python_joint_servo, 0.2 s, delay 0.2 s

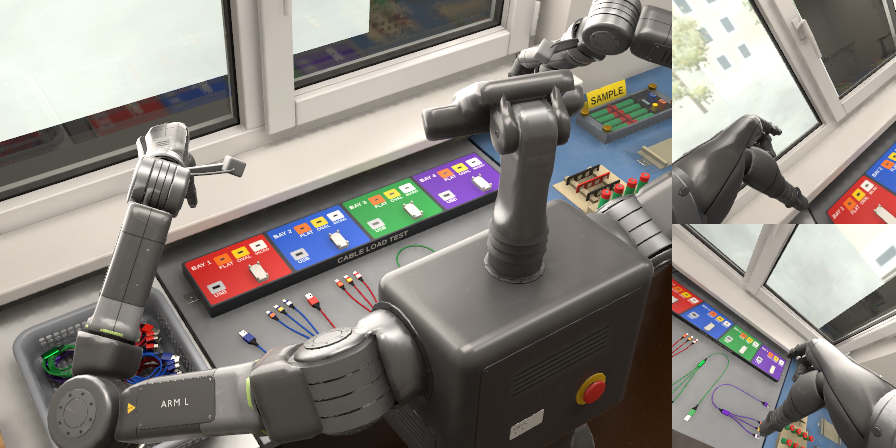R joints 25 112 8 128 101 -70 41, 358 -339 366, 0 0 -100, 100 0 0, 72, tips 15 -12 123, 15 105 124, 6 44 75, -10 40 67, -21 39 60. L joints 57 48 -31 115 52 -62 30, 564 182 315, 42 -29 -86, -82 27 -50, 71, tips 15 12 123, 15 -104 124, 6 -44 75, -10 -40 67, -22 -39 60. Torso joints 244. Base. Camera -482 551 1160, 64 -39 -67, -52 -85 0
right.servo_j([0.430, 1.956, 0.146, 2.237, 1.767, -1.216, 0.717])
right.gripper.move(0.072)
right.move_thumb(0.015, -0.012, 0.123)
right.move_index(0.015, 0.105, 0.124)
right.move_middle(0.006, 0.044, 0.075)
right.move_ring(-0.010, 0.040, 0.067)
right.move_little(-0.021, 0.039, 0.060)
left.servo_j([1.003, 0.835, -0.538, 1.999, 0.905, -1.090, 0.521])
left.gripper.move(0.071)
left.move_thumb(0.015, 0.012, 0.123)
left.move_index(0.015, -0.104, 0.124)
left.move_middle(0.006, -0.044, 0.075)
left.move_ring(-0.010, -0.040, 0.067)
left.move_little(-0.022, -0.039, 0.060)
torso.move(0.244)
base.move(0.000, 0.000, 0.000)

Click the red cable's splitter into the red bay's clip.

right.move_index(0.015, 0.106, 0.124)
right.move_middle(0.006, 0.044, 0.074)
right.move_ring(-0.010, 0.040, 0.066)
right.move_little(-0.021, 0.040, 0.060)
left.servo_j([0.972, 0.897, -0.530, 1.996, 1.058, -1.356, 0.763])
left.move_index(0.015, -0.106, 0.124)
left.move_middle(0.006, -0.044, 0.074)
left.move_ring(-0.010, -0.040, 0.066)
